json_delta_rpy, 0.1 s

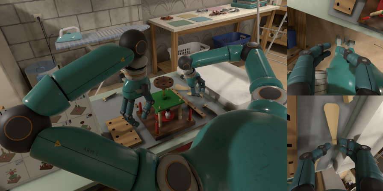R 481 -357 58, -11 -45 -89, 25 -88 41, 21, tips 0 -20 145, 12 18 146, -12 19 146. L 293 169 282, 0 4 -100, 8 -100 -4, 21, tips 0 19 145, 12 -18 146, -12 -19 147. Base. Camera -109 403 671, 70 -45 -55, -58 -81 -8

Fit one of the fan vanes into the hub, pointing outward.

{"right": {"position": {"x": -0.9, "y": -1.6, "z": -4.9}, "grip": 0.16}, "left": {"grip": 0.17}}
